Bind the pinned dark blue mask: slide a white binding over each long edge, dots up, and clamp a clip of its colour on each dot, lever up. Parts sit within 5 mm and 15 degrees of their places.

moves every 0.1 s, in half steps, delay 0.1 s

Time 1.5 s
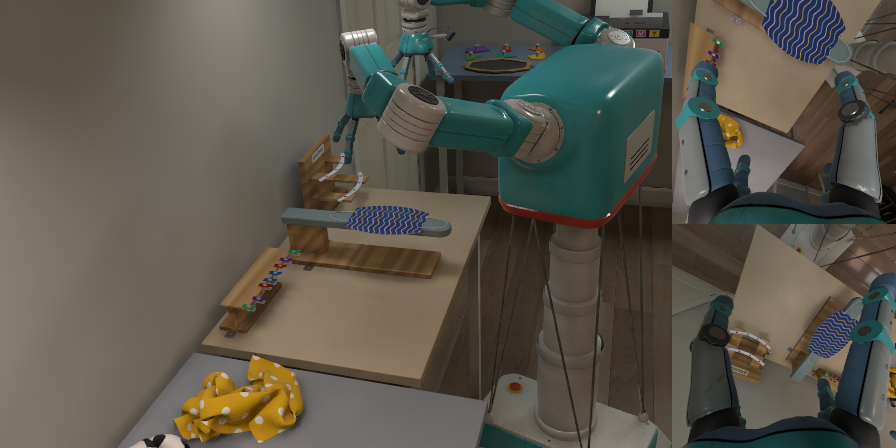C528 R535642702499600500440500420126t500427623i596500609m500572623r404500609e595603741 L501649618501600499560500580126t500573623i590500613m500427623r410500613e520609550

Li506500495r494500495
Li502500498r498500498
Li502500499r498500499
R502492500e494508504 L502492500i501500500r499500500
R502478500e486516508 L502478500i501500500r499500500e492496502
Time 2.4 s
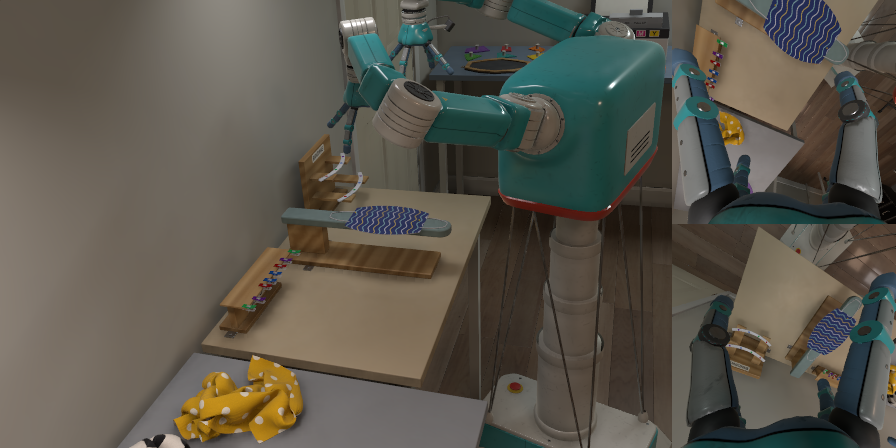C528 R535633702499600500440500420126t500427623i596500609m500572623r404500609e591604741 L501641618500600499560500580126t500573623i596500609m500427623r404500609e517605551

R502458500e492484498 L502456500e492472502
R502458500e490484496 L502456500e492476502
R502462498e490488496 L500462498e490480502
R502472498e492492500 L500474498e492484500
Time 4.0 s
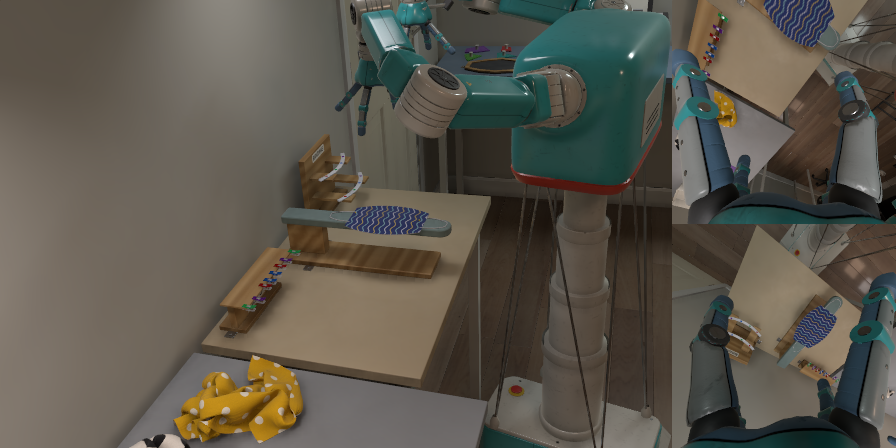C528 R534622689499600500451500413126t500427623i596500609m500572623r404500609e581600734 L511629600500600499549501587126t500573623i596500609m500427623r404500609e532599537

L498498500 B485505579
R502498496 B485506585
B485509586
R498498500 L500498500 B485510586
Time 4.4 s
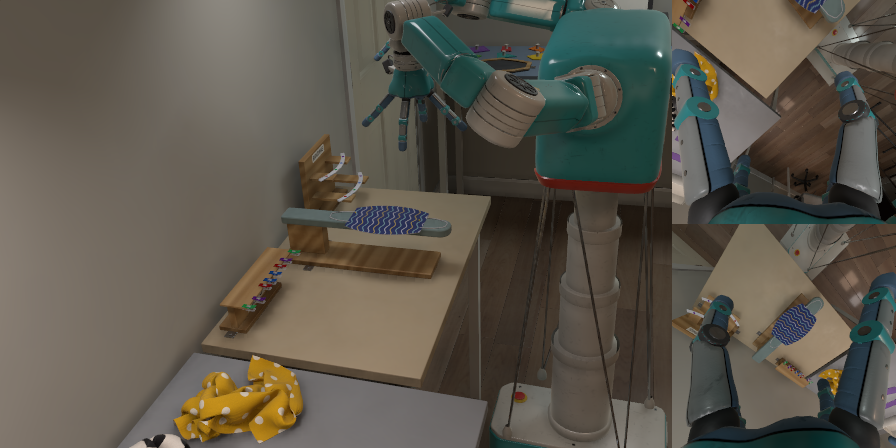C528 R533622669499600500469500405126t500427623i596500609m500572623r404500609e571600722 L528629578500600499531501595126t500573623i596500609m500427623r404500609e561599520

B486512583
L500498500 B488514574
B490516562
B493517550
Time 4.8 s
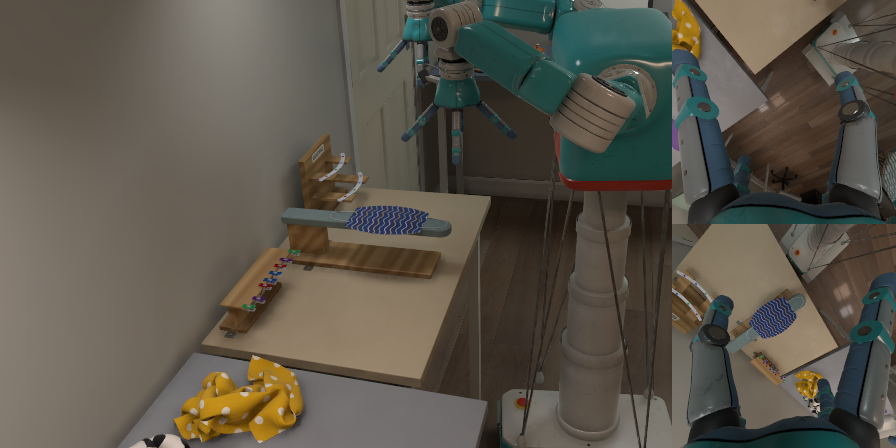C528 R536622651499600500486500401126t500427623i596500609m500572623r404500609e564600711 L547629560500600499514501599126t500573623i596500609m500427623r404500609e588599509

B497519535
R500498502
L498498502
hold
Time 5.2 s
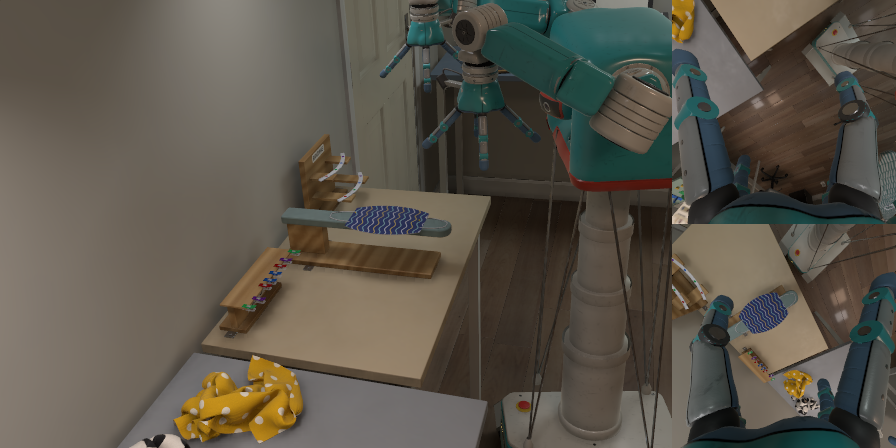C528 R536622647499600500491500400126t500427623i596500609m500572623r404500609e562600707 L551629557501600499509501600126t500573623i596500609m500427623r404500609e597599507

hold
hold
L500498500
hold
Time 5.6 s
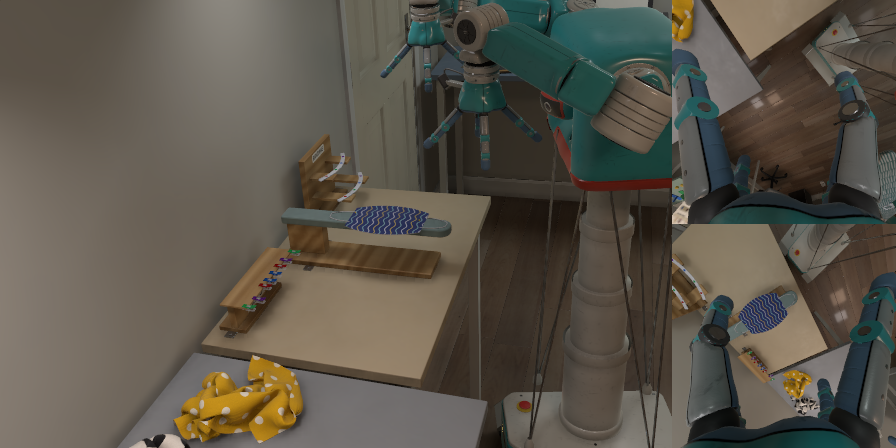C528 R536622646499600500491500400126t500427623i596500609m500572623r404500609e562600707 L551629557501600499509501600126t500573623i596500609m500427623r404500609e598599507

hold
hold
hold
R494504508498492504500t500509500m500492500e498498514 L502508498504494502500t500491500m500509500 B500500500
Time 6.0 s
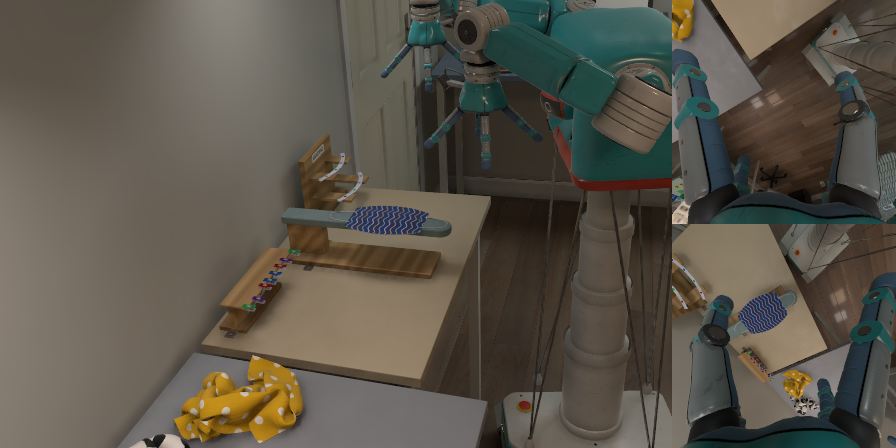C528 R537622646499600500491500400126t500427623i596500609m500572623r404500609e562600707 L552629556501600499509501600126t500573623i596500609m500427623r404500609e598599507

R486510516496484508500t500512500m500488500e499492534 L504518498510486504500t500488500m500512500
R483518528496472514500t500511500m500489500e499492552 L514530496516474510500t500489500m500511500
R463530545496462520500t500509499m500490499e500492572 L502544500524466513500t500491499m500510499
R443548561497452526500t500507500m500490500e502506588 L488554506534460517500t500493500m500511500
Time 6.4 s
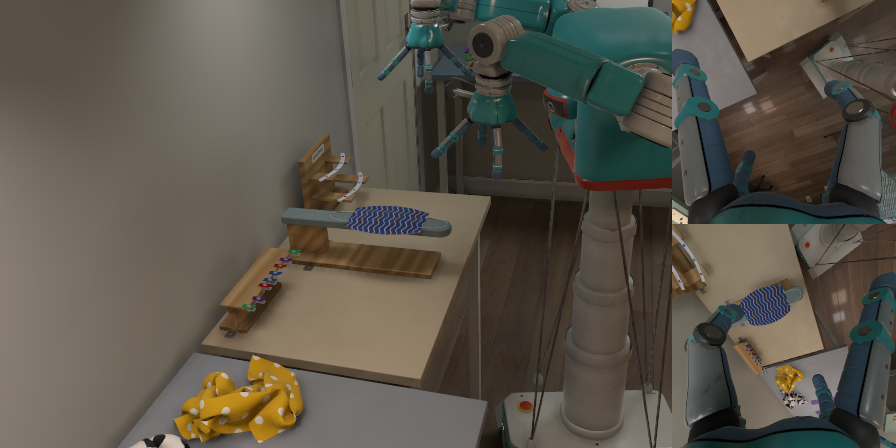C528 R531627652489599496512497401106t500440623i596500609m500560624r404500609e562599717 L554636556494599511490489599106t500560623i596500609m500440623r404500609e611597504

R440554571501446532500t500506500m500489500e502528592 L488556510542456521500t500494500m500511500
R446558573507446536500t500505500m500488500e504538586 L492544514547456523500t500495500m500512500
R446564575515448538500t500506500m500489500e508548580 L486532518549460527500t500494500m500512500
R442572581523452541500t500507500m500489500e512556576 L471522521549462531500t500493500m500512500
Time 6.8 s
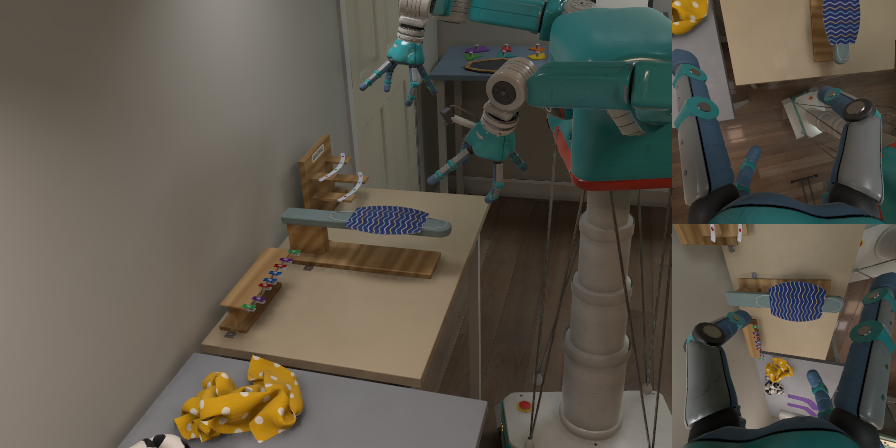C528 R516642671463593494552515416083t500449623i596500609m500545623r404500609e563606737 L548648561467585541465449578082t500551623i596500609m500455623r404500609e627591505

R444578585529456541500t500508500m500488500e518546572 L457512523551464531500t500492500m500512500
R454582591537464539500t500508500m500488500e522538567 L447500523551466535500t500492500m500512500
R466582593541472537500t500507500m500488500 L444492519549468537500t500492500m500512500
R476584593545478537500t500510500m500487500 L438490515547466539500t500490500m500512500
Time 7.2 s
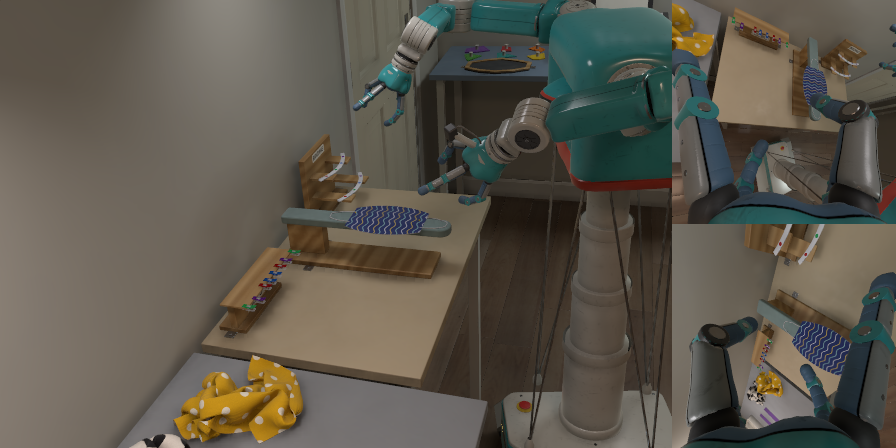C528 R506658689441581504562548438063t500457623i596500609m500534624r404500609e568616752 L537648566440558555465419547062t500543623i596500609m500467623r404500609e629591505

R486590594549484537500t500512500m500487500 L432492512543464539500t500488500m500513500
R498596590551490537500t500512500m500487500 L428500510541462539500t500488500m500513500
R510598584551494539500t500513500m500494500 L426510508537458539500t500487500m500506500
R526600571547496543500t500513500m500493500 L428530514531452537500t500487500m500506500
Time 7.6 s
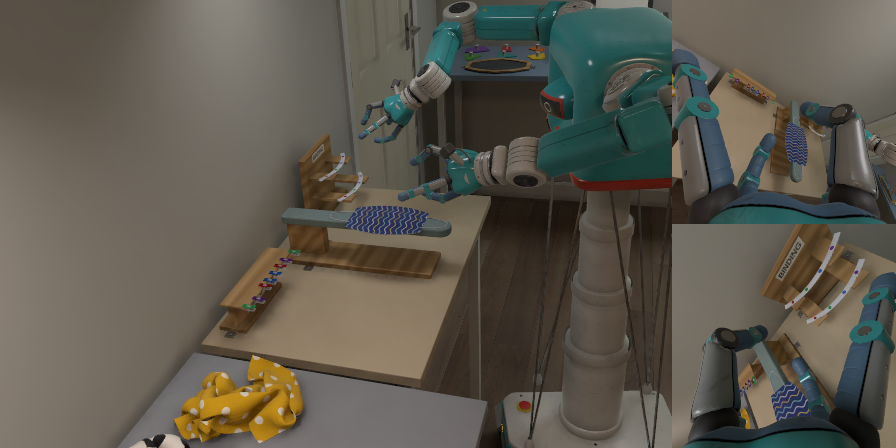C528 R505679709421556525548582469036t500471623i596500609m500520624r404500609e572627759 L521648569414521546482402511035t500529623i596500609m500480624r404500609e614601502

R539602555541498545500t500513500 L433550526523448531500t500487500
R535602539531498543500t500504498m500491497 L451568545513448522500t500493497i499500500m500513495r501500500
R521600529523496541500t500503499m500498499 L469578561506452514500t500497500i500500499m500502500r500500499
R500596520517496536500t500503500 L484582574500460508500t500498500i501500499r499500499
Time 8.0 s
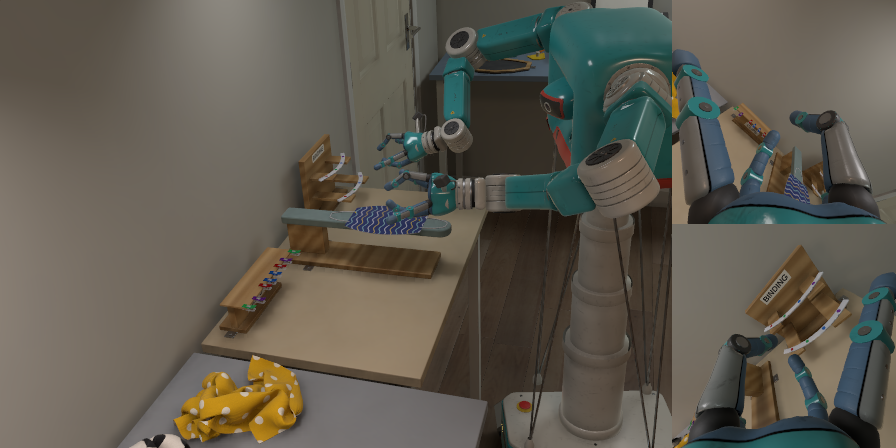C528 R511705720407518534517598494020t500481622i596500609m500514622r404500609e576647757 L508664579400500508499400496017t500518622i593500611m500487622r407500611e587633509

R480594516511496530500e509584446 L496582578496466504500i503500497r497500497
R468580513507498522500 L499570564494476500500
R464560513504500514500 L497554546494486500500m500499500
R472538511502500508500 L495536524498494500500
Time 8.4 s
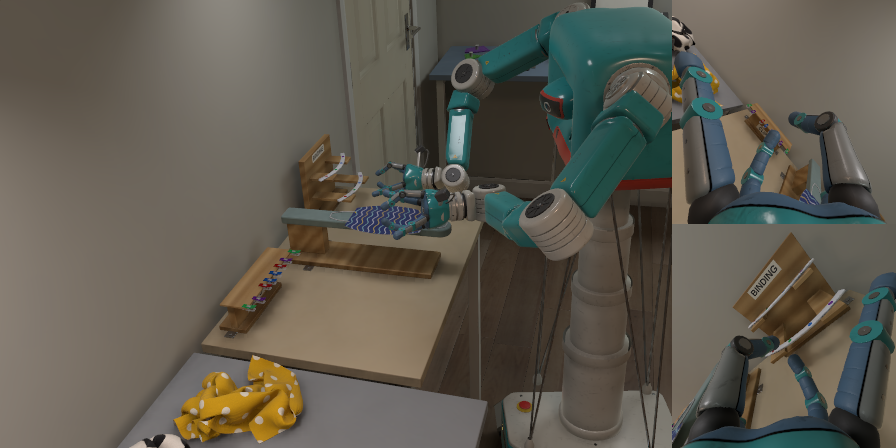C528 R504719723406502533502600499018t500484623i596500609m500516623r404500609e578663746 L507678590400500493500400500018t500516623i594500611m500484624r406500611e575655526

R482520508502500504500 L494518508500498500500
R490506504 L494504502
L498500500
hold
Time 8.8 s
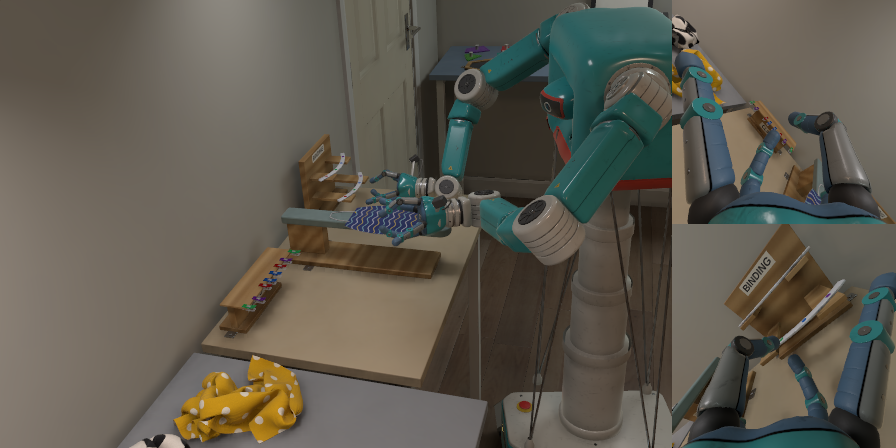C528 R501723724405500533500600500018t500484623i596500609m500516623r404500609e579666743 L506681591400500492500400500018t500516623i594500611m500484623r406500611e575658529

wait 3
R502496500 L502496500
R502494500 L504494500
hold
hold
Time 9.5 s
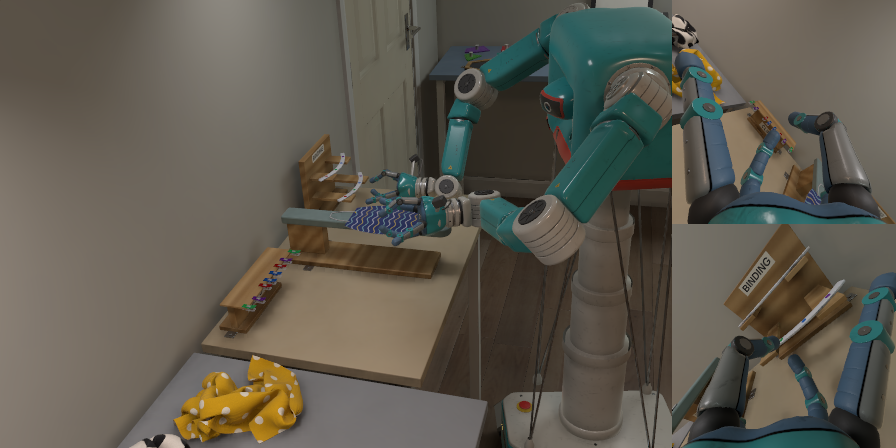C528 R501722724406500533500600500018t500484623i596500609m500516623r404500609e578666743 L506680591400500492500400500018t500516623i594500611m500484623r406500611e575657528

hold
R492500506
R482504514500502502500
R474508517
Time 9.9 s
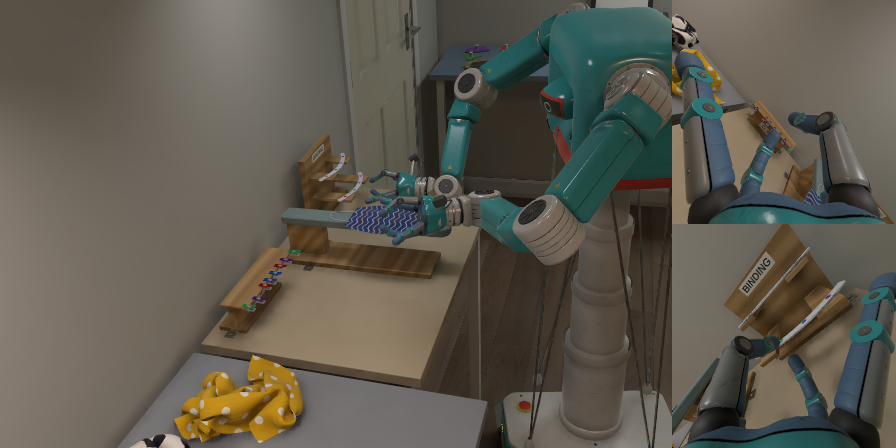C528 R500722725406500533500600500018t500484623i596500609m500516623r404500609e578666742 L506680591400500492500400500018t500516623i594500611m500484623r406500611e575657528

R470510519500502500500
R470506517
R472502513
R478500507
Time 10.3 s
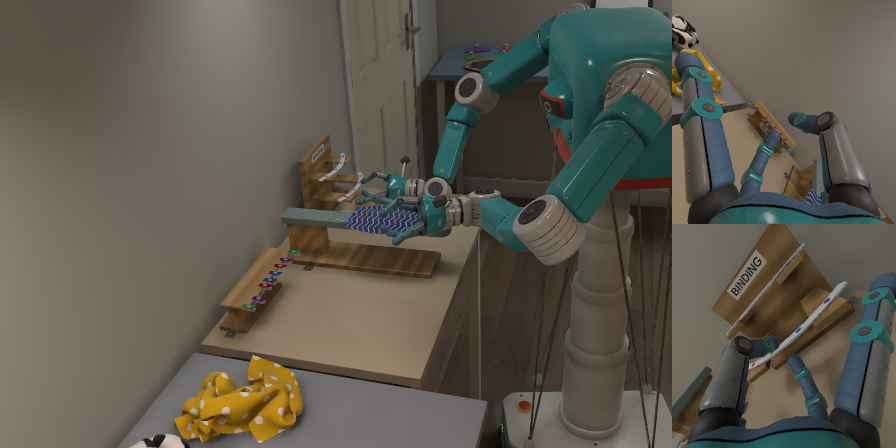C528 R492725729406500534500600500018t500484623i596500609m500516623r404500609e578668738 L506680591400500492500400500018t500516623i594500611m500484623r406500611e575657528

R486498506t500504500m500497500
Rt500505500m500496500
R500496500t500505500m500496500
Rt500505500m500495500
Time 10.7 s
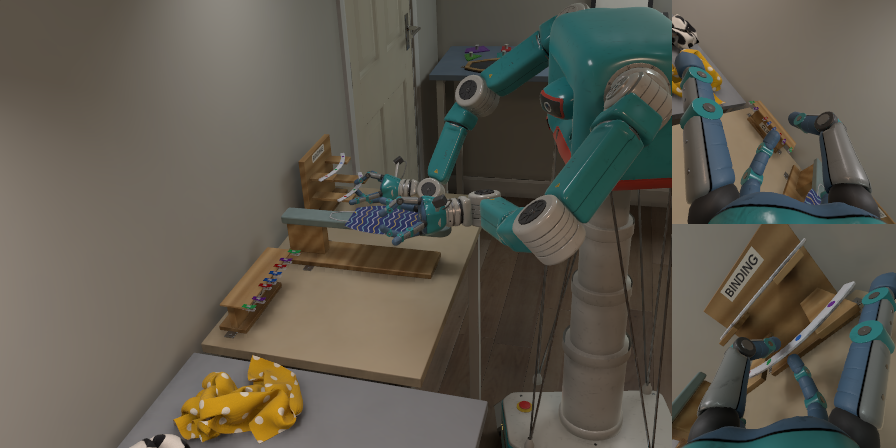C528 R490725730406500534500600500012t500488623i596500609m500513623r404500609e578669737 L506680591400500492500400500018t500516623i594500611m500484623r406500611e575657528

Rt500505500m500495500
R502496500t500505500m500495500
Rt500505500m500495500
Rt500500499m500495500
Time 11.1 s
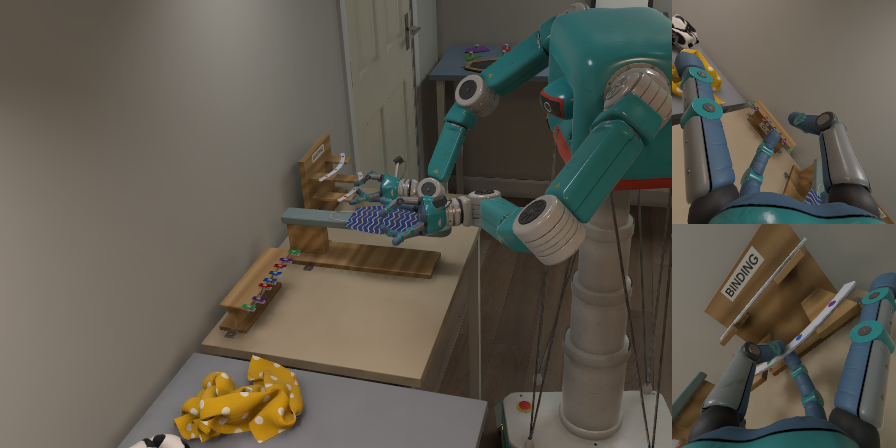C528 R490725730406500534500600500002t500493624i596500609m500509623r404500609e578669737 L506680591400500492500400500018t500516623i594500611m500484623r406500611e575657528

Rt500506497m500492496
Rt500515490i498500502m500479485r502500502
Rt500524482i495500504m500470473r505500504
Rt500524481i493500506m500469471r507500506
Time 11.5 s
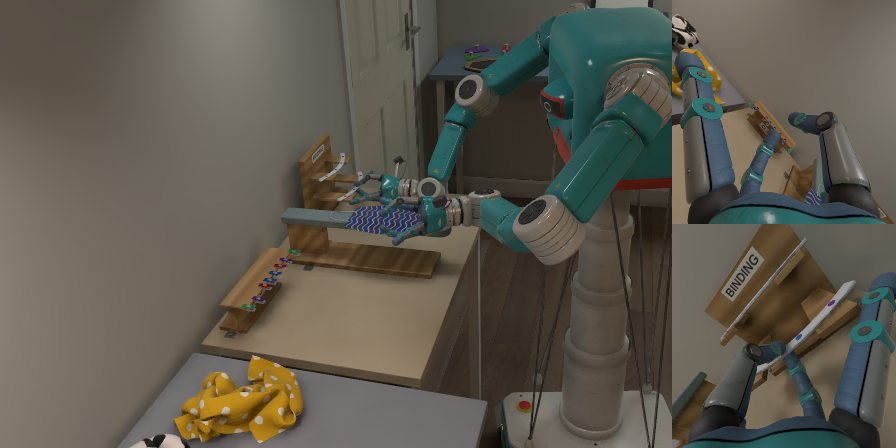C528 R490725730406500534500600500000t500494623i596500609m500506623r404500609e578669737 L506680591400500492500400500018t500516623i594500611m500484623r406500611e575657528

Rt500524481m500469472
Ri495500504r505500504
Rt500523482i495500504r505500504
Ri495500503r505500503
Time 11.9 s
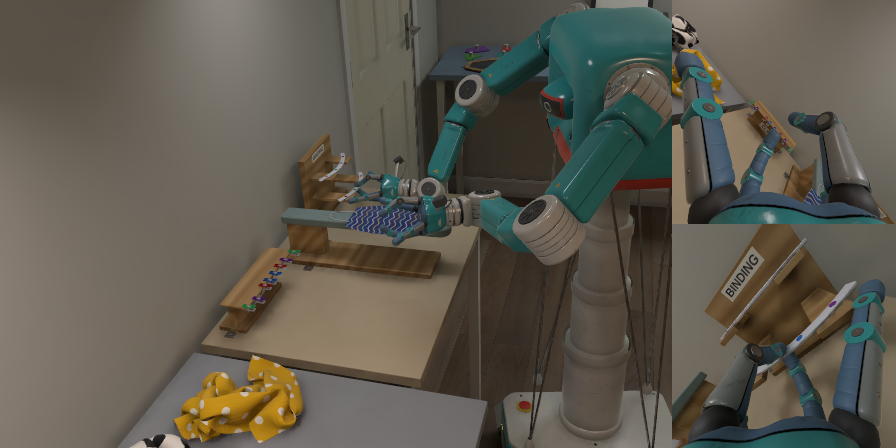C528 R490725730406500534500600500000t500495622i589500615m500506622r411500615e578669737 L506680591400500492500400500018t500516623i594500611m500484623r406500611e575657528

hold
hold
R502494500i495500503r505500503
R504490500
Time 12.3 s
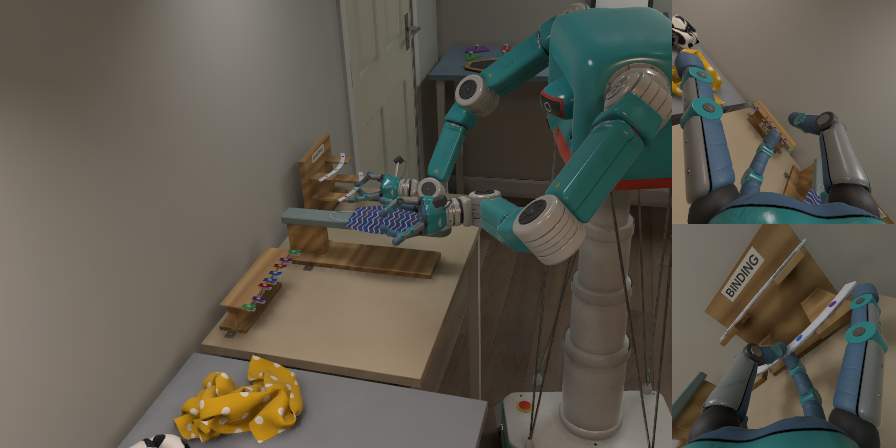C528 R490725730406500534500600500000t500495622i586500616m500506622r414500617e578668738 L506680591400500492500400500018t500516623i594500611m500484623r406500611e575657528

R512486496i494500503r506500503
R522482493i494500503r505500502
R536482487500498500500
R548482479500494500500i495500502r504500502
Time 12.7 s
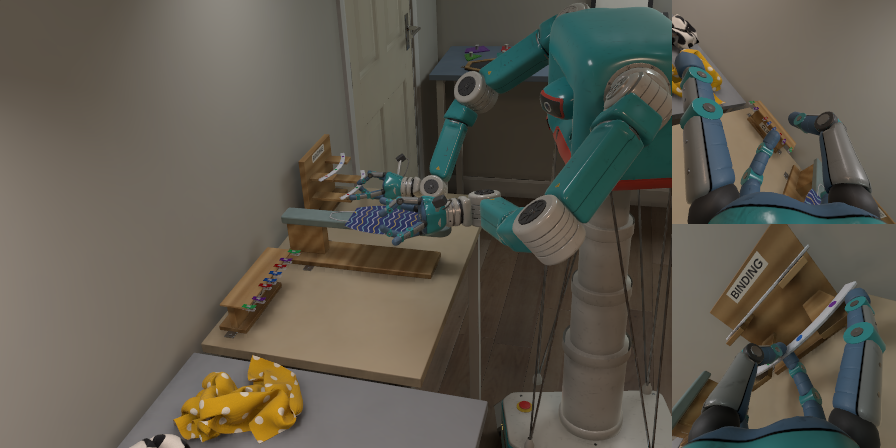C528 R494722728406500534500600500000t500495622i580500620m500506622r421500620e578666742 L506680591400500492500400500018t500516623i594500611m500484623r406500611e575657528

R551484471500484502500e499480530
R547484463500472502500
R537482457500458500500
R529482453500448500500
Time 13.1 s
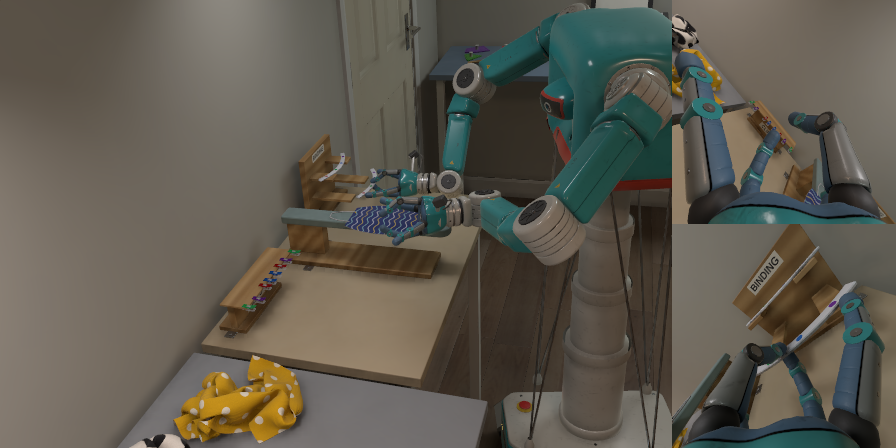C528 R505719719401500514500600500000t500495622i576500621m500506622r424500622e578661750 L506680591400500492500400500018t500516623i594500611m500484623r406500611e575658528

R521484450500442502500
R519486448500438500500
R519484448500438500500
R519486448498440500500
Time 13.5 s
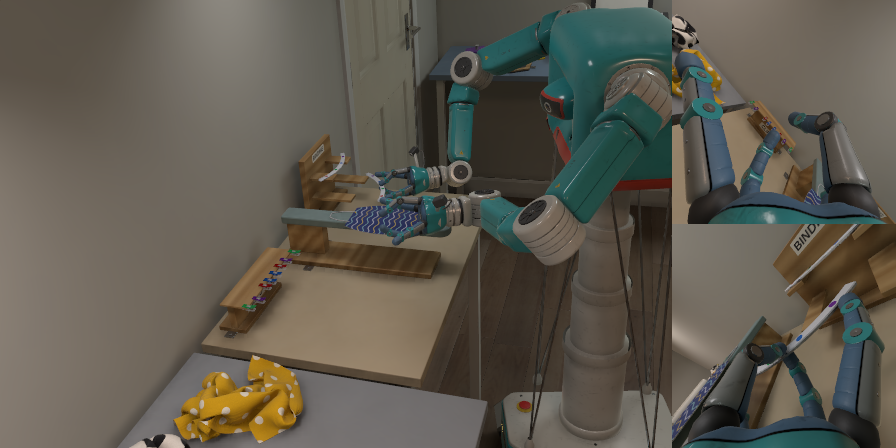C528 R509716707405500469500600500000t500495622i576500621m500506622r424500622e577653755 L506680591400500492500400500018t500516623i594500611m500484623r406500611e575658528

R517486448498438500500e500484510
R517486448500438500500e500490506
R519488446500438502500e492492492
R517488442500438502500e486496480
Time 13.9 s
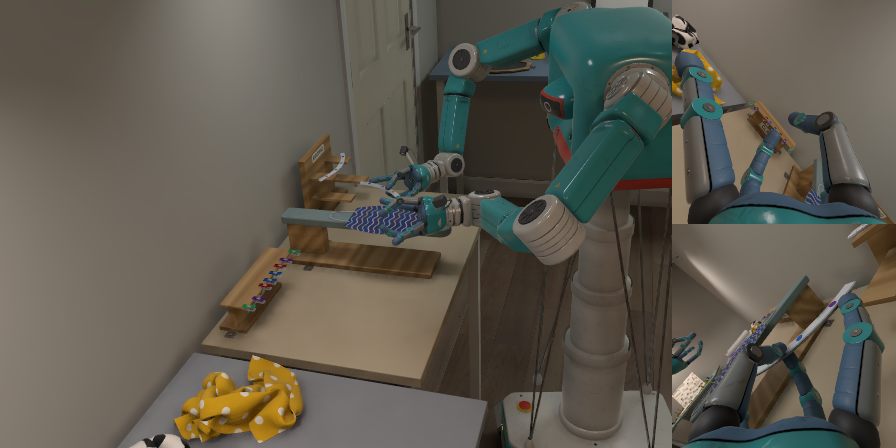C528 R513713695429499430500600499000t500495622i576500621m500506622r424500622e576650755 L506680591400500492500400500018t500516623i594500611m500484623r406500611e575657528

R515488440500442500500e483502470
R513490440500446500500e481506458
R511494446500456500500e483514456
R505496454500466500500e489518460
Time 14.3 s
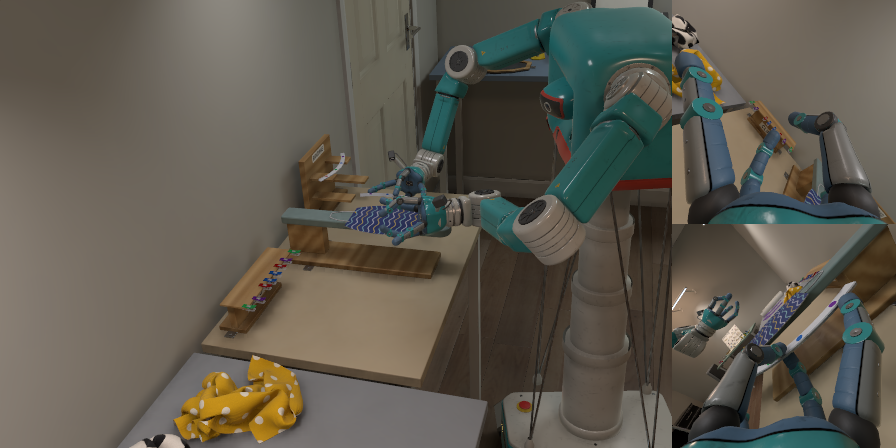C528 R516712683459500409500600500000t500495622i576500621m500506622r424500622e572651747 L506680591400500492500400500018t500516623i594500611m500484623r406500611e575658528

R501496468500480500500
R498498480500490500500
hold
hold
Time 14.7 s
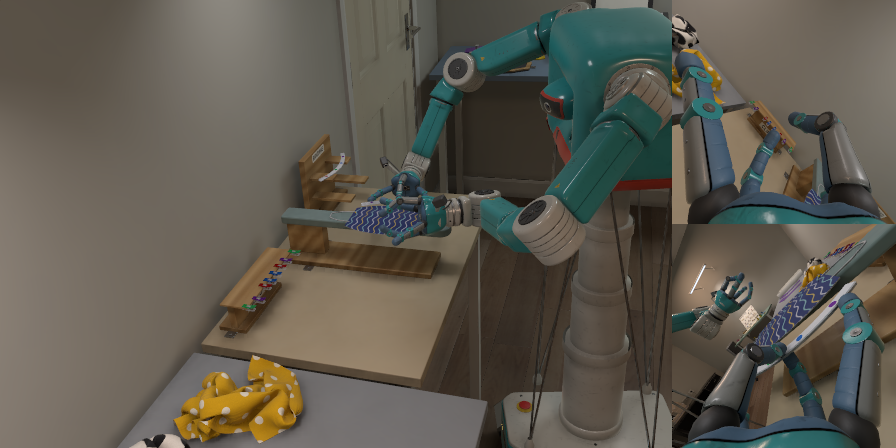C528 R516712676472500404500600500000t500495622i576500621m500506622r424500622e571654742 L506680591400500492500400500018t500516623i594500611m500484623r406500611e575658528

R502496500
hold
hold
R500496498
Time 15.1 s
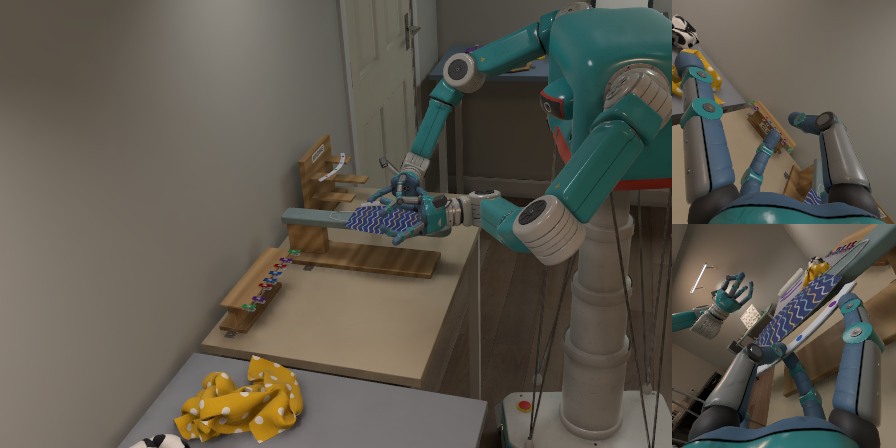C528 R516712676472500404500600500000t500495622i576500621m500506622r424500622e571653742 L506680591400500492500400500018t500516623i594500611m500484623r406500611e575658528

R500496496
R498496492
R498494490500502500500
R498494490502502502500
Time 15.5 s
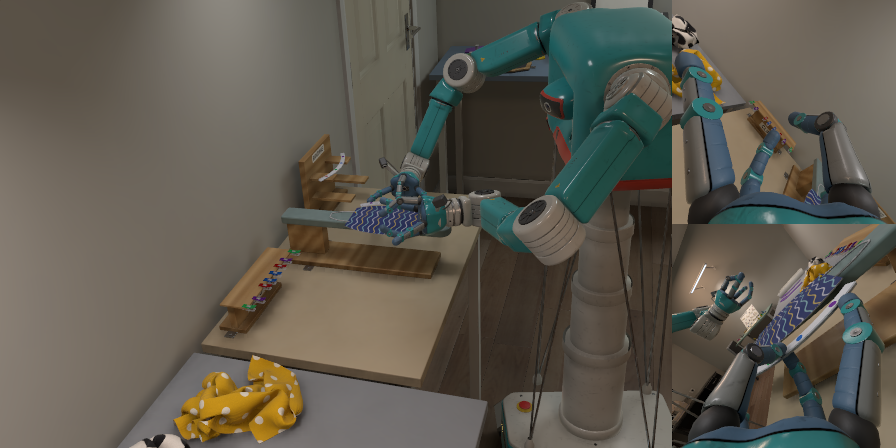C528 R515712675471500404500600500000t500495622i576500621m500506622r424500622e570653741 L506680591400500492500400500018t500516623i594500611m500484623r406500611e575658528

R498494492
R498496490
R498496490
R498496490
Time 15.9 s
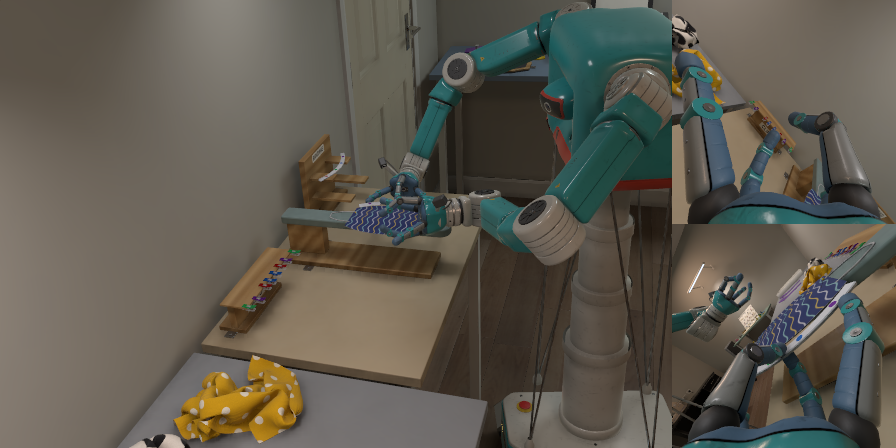C528 R515711673471501404499600501000t500495622i576500621m500506622r424500622e570653740 L506680591400500492500400500018t500516623i594500611m500484623r406500611e575658528

R498496490
R498498490
R498498490
R500498490500502500500
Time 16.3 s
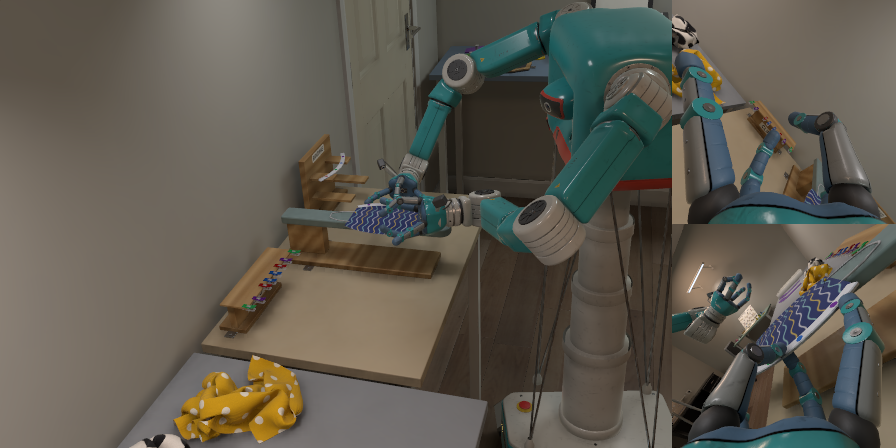C528 R514711671471501404499600501000t500495622i576500621m500506622r424500622e569653739 L506680591400500492500400500018t500516623i594500611m500484623r406500611e575658528

R500496490500504500500
R498496490500506500500
R498496490500506500500
R500498492500506500500
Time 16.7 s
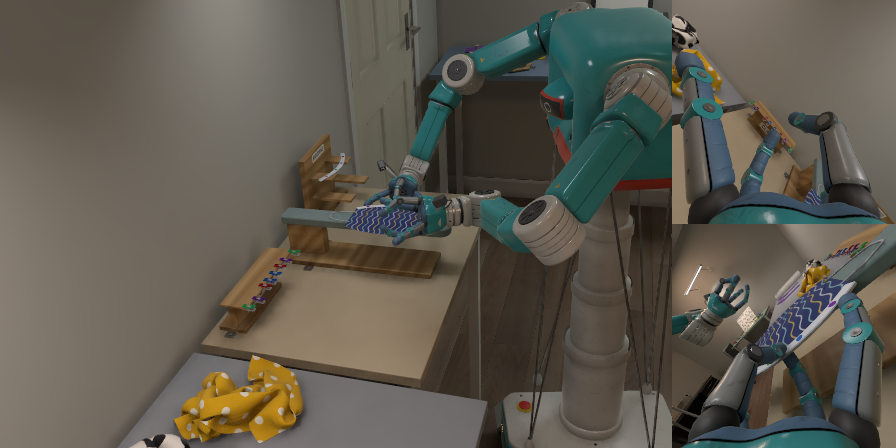C528 R513711669468501405499600501000t500495622i576500621m500506622r424500622e569653739 L506680591400500492500400500018t500516623i594500611m500484623r406500611e575658528

R500498494
hold
hold
R500498500
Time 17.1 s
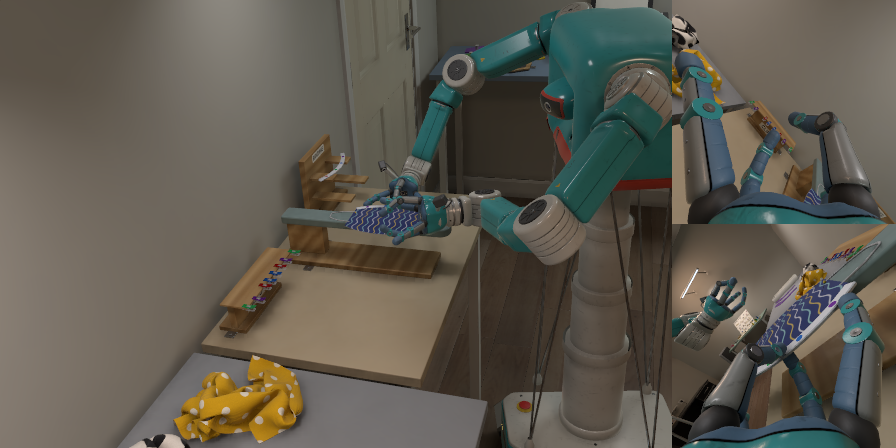C528 R513712668466501406499600501000t500495622i576500621m500506622r424500622e570653739 L506680591400500492500400500018t500516623i594500611m500484623r406500611e575658528

hold
hold
hold
Rt500520486m500472477
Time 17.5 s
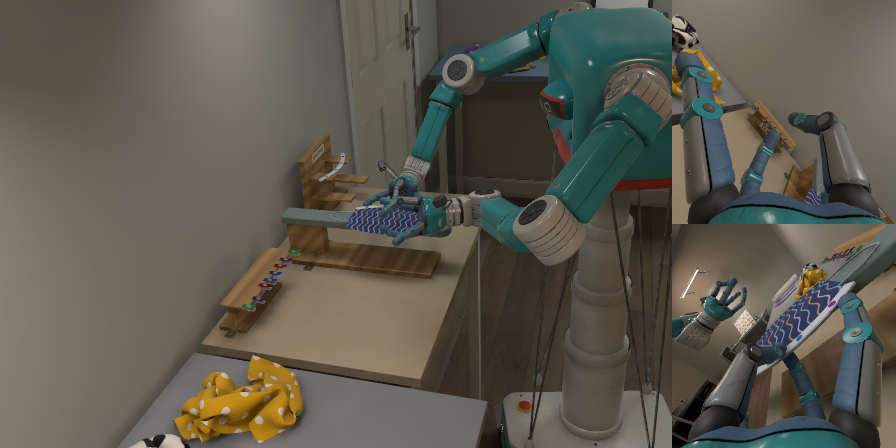C528 R513712669466501406500600501000t500495622i576500621m500506622r424500622e570654739 L506680591400500492500400500018t500516623i594500611m500484623r406500611e575658528

Rt500509495m500487492
Rt500499500m500501500
R502496498t500498500m500502500
Rt500497500m500503500
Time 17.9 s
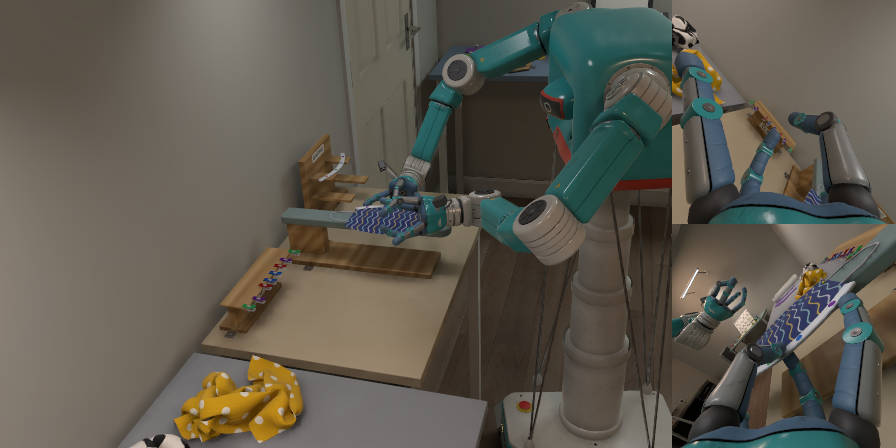C528 R513712669466501406500600501001t500493623i576500621m500507623r424500622e570653739 L506680591400500492500400500018t500516623i594500611m500484623r406500611e575658528

Rt500497499m500503499
Rt500490500i508500496m500510500r491500496
Ri514500492m500509500r488500494
Rm500507501r485500491
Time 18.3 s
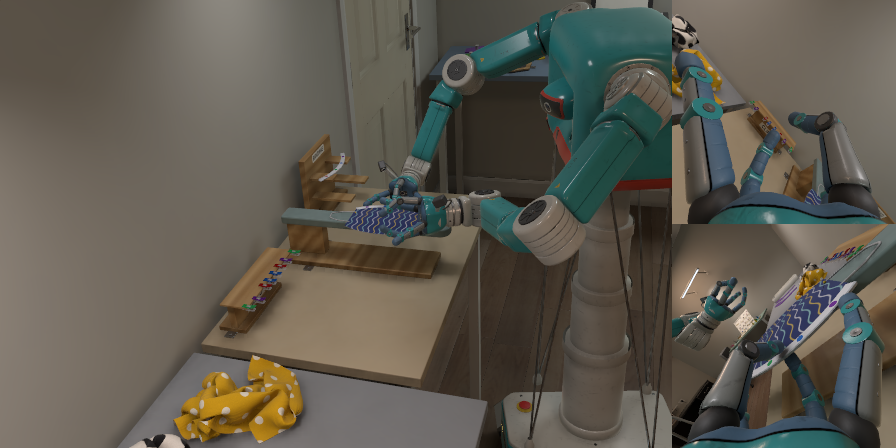C528 R513711668466501406500600501012t500487623i579500620m500513622r420500620e570653739 L506680591400500492500400500018t500516623i594500611m500484623r406500611e575658528

R502498500i513500492r490500492
Rt500497500i509500493m500503501
R504498502t500497500m500503500r494500495
R506496506i504500497m500503500
